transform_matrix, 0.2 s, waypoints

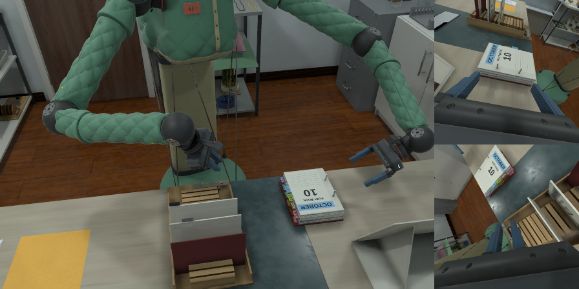R 760 -196 255, -9 53 -84, 74 -53 -41, 18. L 857 282 127, -23 -81 -54, -96 27 0, 110. Base. Camera 1575 -504 1012, -74 28 -62, 38 92 -3
right matrix: 0.665 0.742 -0.086 0.760 0.660 -0.530 0.533 -0.196 0.349 -0.411 -0.842 0.255; gripper: 0.018
left matrix: -0.141 -0.964 -0.227 0.857 -0.522 0.267 -0.810 0.282 0.841 0.004 -0.541 0.127; gripper: 0.110
base: 0.000 0.000 0.000

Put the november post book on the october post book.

right matrix: 0.571 0.817 -0.084 0.772 0.765 -0.492 0.416 -0.227 0.298 -0.302 -0.905 0.268
left matrix: -0.142 -0.964 -0.227 0.857 -0.522 0.267 -0.810 0.283 0.841 0.004 -0.541 0.127
